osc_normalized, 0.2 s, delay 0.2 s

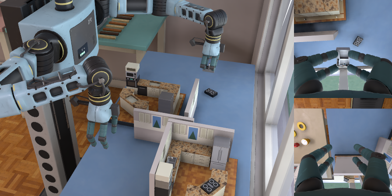R 327 -347 227, 0 0 -100, -2 100 0, 50, tips 19 -33 131, 19 33 131, -19 33 131, -19 -33 131. L 566 204 177, 0 -1 -100, 6 100 -1, 19, tips 19 17 108, 19 -17 108, -19 -17 109, -19 18 108. Base. Camera 662 -1007 894, -23 77 -59, 96 29 0

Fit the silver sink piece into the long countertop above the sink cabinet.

[0.000, 0.000, 0.000, 0.000, 0.000, 0.000, 0.08, 0.000, 0.000, 0.000, 0.000, 0.000, 0.000, 0.000, 0.000, 0.000, 0.000, 0.000, 0.000, -0.148, -0.023, 0.001, -0.023, 0.024, -0.535, 0.93, 0.000, 0.000, 0.000, 0.000, 0.000, 0.000, 0.000, 0.000, 0.000, 0.000, 0.000, 0.000, 0.000, 0.000, 0.000]
